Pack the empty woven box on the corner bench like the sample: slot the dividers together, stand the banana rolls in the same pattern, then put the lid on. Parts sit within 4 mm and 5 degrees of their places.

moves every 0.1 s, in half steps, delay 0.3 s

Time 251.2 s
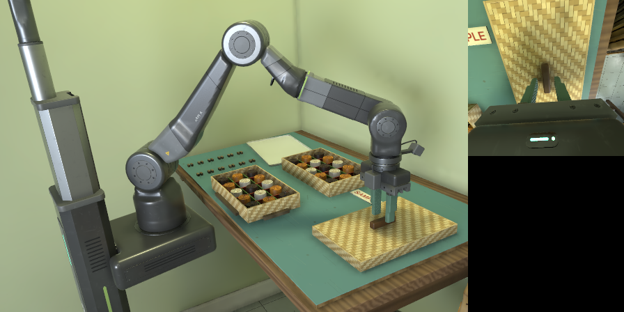C520 R576627461500600500541500409034e504520496

R496506502
hold
hold
R497498500500500500466
hold
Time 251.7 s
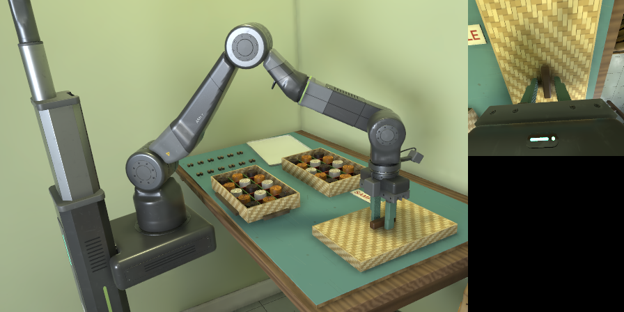C520 R575630461500600500541500409034e505521495

hold
hold
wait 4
R499486502
R499470502
R497448500
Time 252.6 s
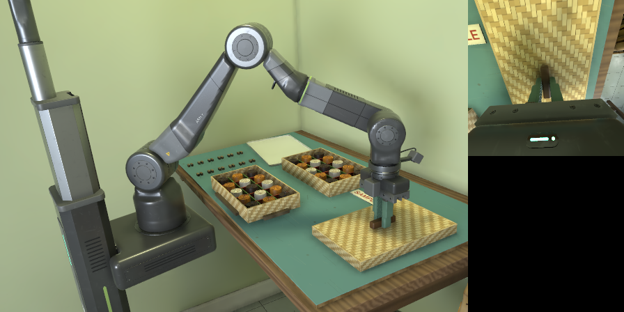C520 R575630461500600500541500409015e506521495

R496432502
R488432508
R476444519500504500500
R459460536500516500500
R444472552500528500500
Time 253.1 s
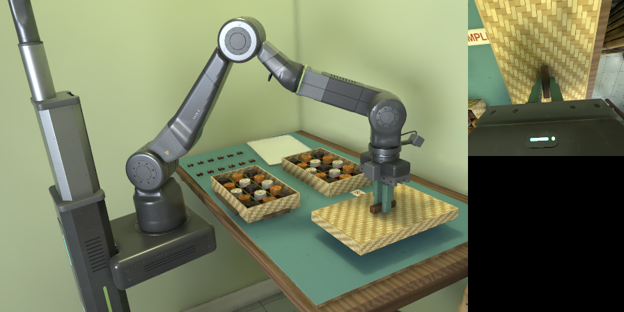C520 R575617462500600500541500409015e500516497

R438482555500534500500
R441488552500536500500
R444494552500536500500
R442496551500538500500
R442496551500538500500
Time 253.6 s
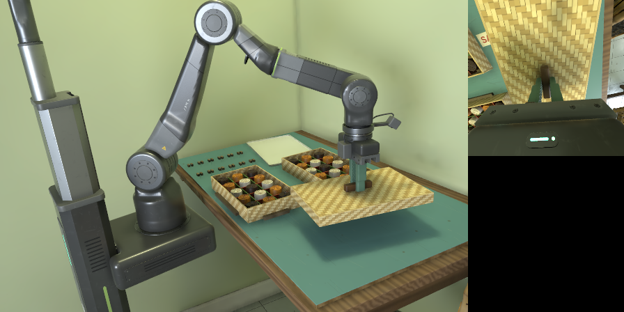C520 R561610474500600500516500401015e486505504

R445496551502536501500
R445498551502536501500
R444498552500538500500
R442498551500538500500
R442498551500538500500
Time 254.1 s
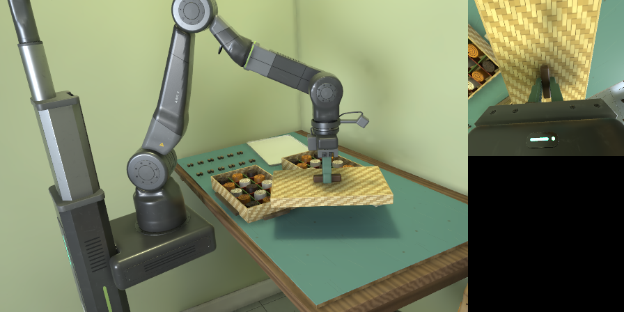C520 R547610486500600500483500401015e475499509

R444498552500538500500
R445498551500538500500
R445498551502538501500
R445498551503538500500
R445498551500536500500
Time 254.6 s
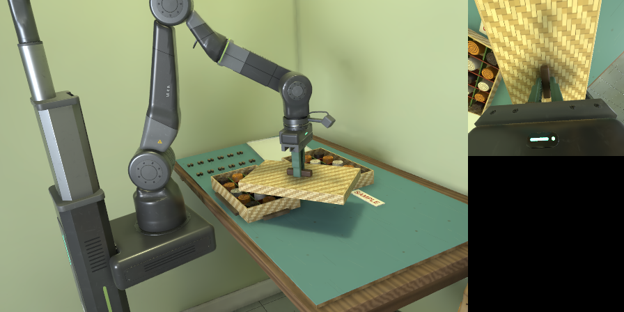C520 R529610502500600499445499416015e458493515

R443500549500536500500
R445502551500538500500
R444506552500538500500
R441510555502532501500
R441516552502526501500
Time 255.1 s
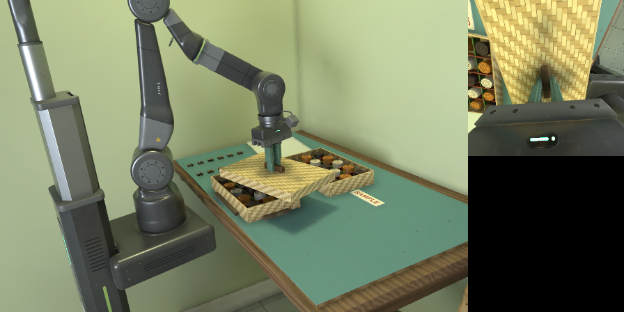C520 R514610515500600499419500442015e444490517

R455520538500516500500
R472522524500506500500
R487516513503502500500
R496510505
hold
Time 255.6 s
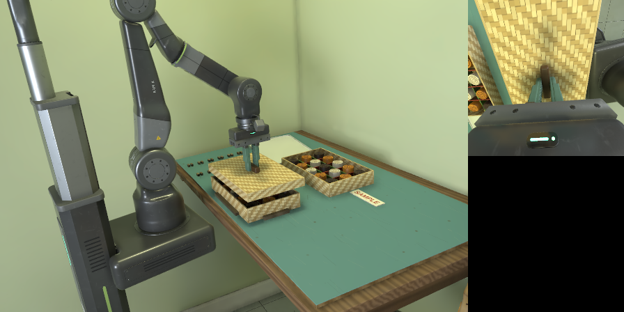C520 R500615527500600499409500459015e437490517

hold
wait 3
R502500501
hold
R500500500
hold
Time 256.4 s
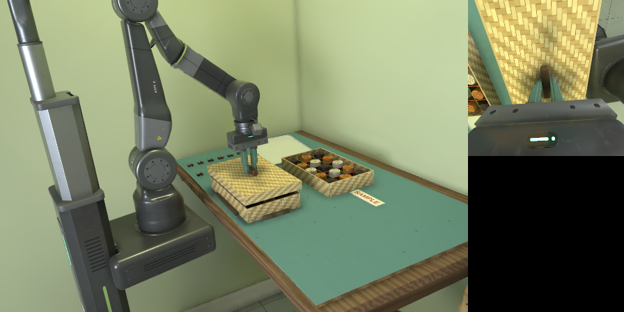C520 R500616527500600500409500459015e438490517

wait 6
R500502500
R499504502
R499506502
R500510500
R500512500
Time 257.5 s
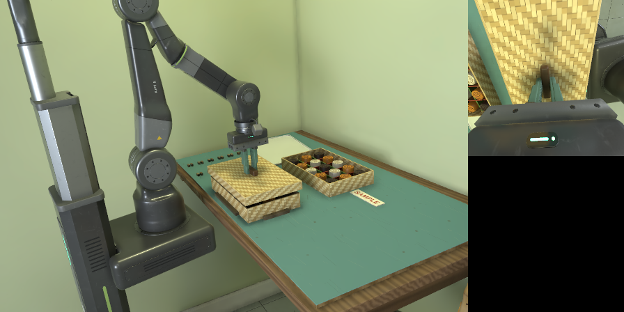C520 R500617527500600500409500459015e438490517

R500512500
R500512500
R500512500
hold
hold
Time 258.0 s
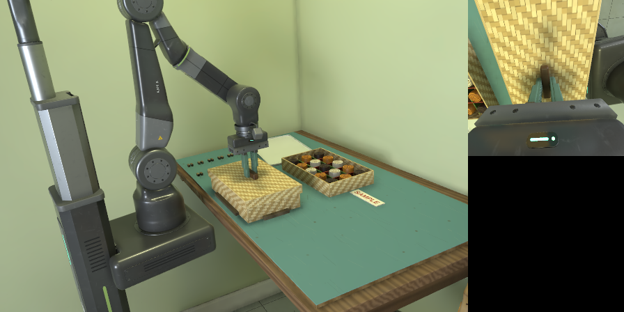C520 R500620528500600500409500459015e442490519

hold
R499506502
R499514502
R500516500
R500516500
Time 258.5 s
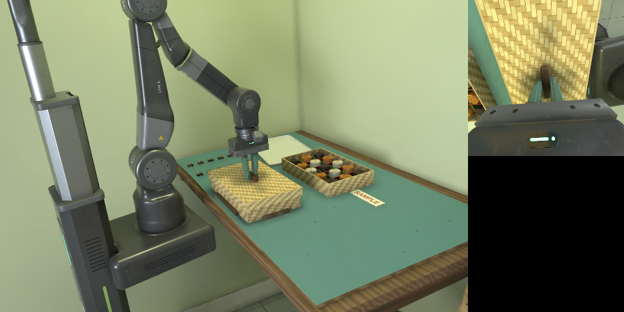C520 R500622528500600501409500459015e443490519

R500512500
hold
R500504500
hold
hold
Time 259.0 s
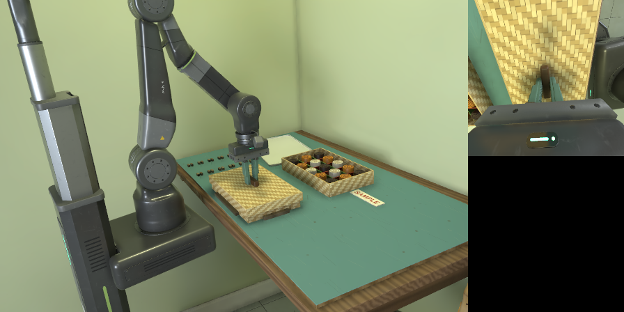C520 R500625528500600500409500460015e447491521

R500504500500500500519
hold
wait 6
R498488499
R498472499
R497444500
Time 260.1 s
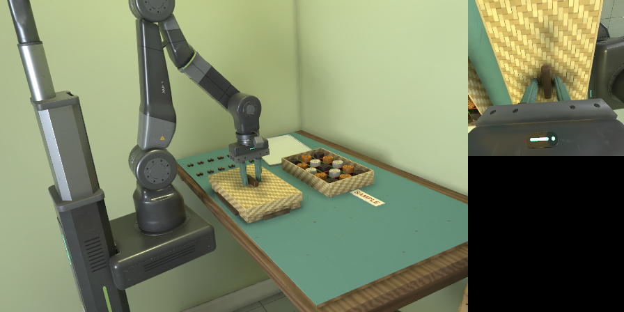C520 R500625528500600500409500460034e447491521

R499420502
R500406500
R500404500
R500422500
R500446500
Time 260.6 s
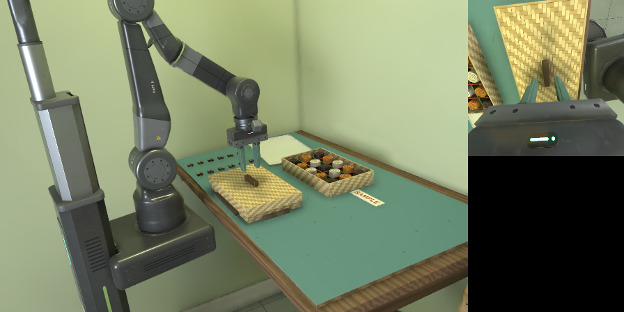C520 R500608528500600501409501460034e431490514

R500470500499500502500
R500486500
hold
hold
hold
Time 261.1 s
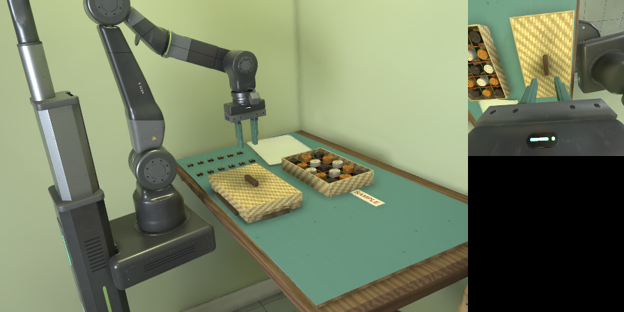C520 R500595528500600500409500459034e422490510

hold
hold
hold
hold
hold
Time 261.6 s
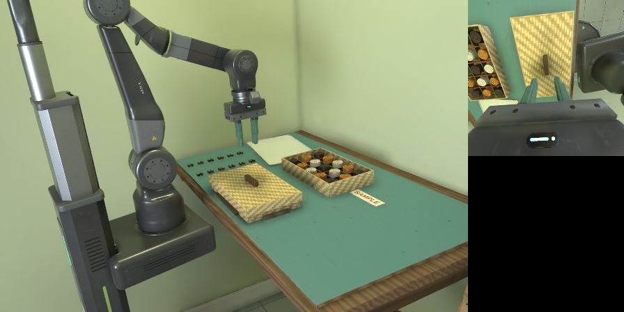C520 R500595528500600500409500460034e422490510

hold
hold
hold
hold
hold
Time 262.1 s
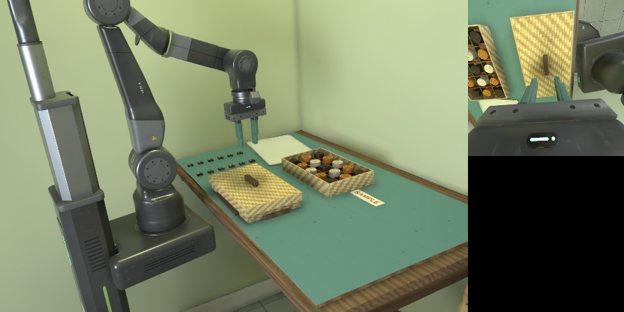C520 R500595528500600500409500460034e422490510

done
